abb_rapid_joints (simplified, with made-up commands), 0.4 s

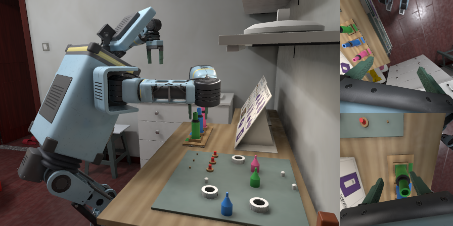R joints 118 57 -81 116 91 -96 12, 466 -268 146, 0 0 -100, -73 68 0, 66. L joints 146 24 -76 84 113 -115 68, 484 120 402, 0 0 -100, 0 100 0, 110. Torso joints 354. Base. Camera -384 -1179 476, 58 78 -24, 80 -60 -3
T_ROB_R: MoveAbsJ [117.9,56.7,-81.2,115.5,91.1,-96.4,11.8], v10, fine, tool0;
T_ROB_R: g_MoveTo 65.8;
T_ROB_L: MoveAbsJ [146.5,24.1,-76.1,83.5,112.8,-115.4,67.8], v10, fine, tool0;
T_ROB_L: g_MoveTo 110.0;
Set_torso [353.8];
Set_base [0.0,0.0,0.0];

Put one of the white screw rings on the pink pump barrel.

T_ROB_R: MoveAbsJ [114.2,70.7,-79.8,116.4,89.6,-94.3,11.9], v300, fine, tool0;
Set_base [-0.1,0.1,0.0];
